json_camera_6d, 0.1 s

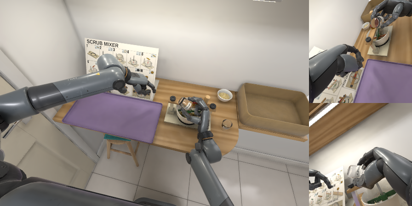R 148 8 673, -67 -57 48, 59 -80 -13, 38, tips 17 18 124, 26 72 124, 6 73 125, -13 42 57. L -62 -39 707, 0 62 79, -85 41 -33, 0, tips 35 -78 94, 29 -110 120, 6 -41 65, -13 -37 59. Base. Head 11 53. Camera 710, 0 -61 -80
{"right": {"position": [0.148, 0.008, 0.673], "rotation": [-0.454, -0.195, -0.870, 0.588, -0.799, -0.128], "gripper": 0.038, "thumb": [0.017, 0.018, 0.124], "index": [0.026, 0.072, 0.124], "middle": [0.006, 0.073, 0.125], "ring": [-0.013, 0.042, 0.057]}, "left": {"position": [-0.062, -0.039, 0.707], "rotation": [0.523, 0.672, -0.525, -0.853, 0.408, -0.326], "gripper": 0.000, "thumb": [0.035, -0.078, 0.094], "index": [0.029, -0.110, 0.120], "middle": [0.006, -0.041, 0.065], "ring": [-0.013, -0.037, 0.059]}, "base": [0.000, 0.000, 0.000], "head": [0.200, 0.920]}

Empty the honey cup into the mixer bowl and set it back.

{"right": {"position": [0.148, 0.008, 0.673], "rotation": [-0.453, -0.195, -0.870, 0.588, -0.799, -0.128], "gripper": 0.024, "thumb": [0.018, 0.031, 0.121], "index": [0.025, 0.066, 0.123], "middle": [0.006, 0.066, 0.123], "ring": [-0.013, 0.041, 0.057]}, "left": {"position": [-0.061, -0.039, 0.707], "rotation": [0.523, 0.672, -0.525, -0.853, 0.408, -0.326], "gripper": 0.000, "thumb": [0.036, -0.078, 0.094], "index": [0.029, -0.110, 0.120], "middle": [0.006, -0.040, 0.065], "ring": [-0.013, -0.037, 0.059]}, "base": [0.000, 0.000, 0.000], "head": [0.197, 0.919]}
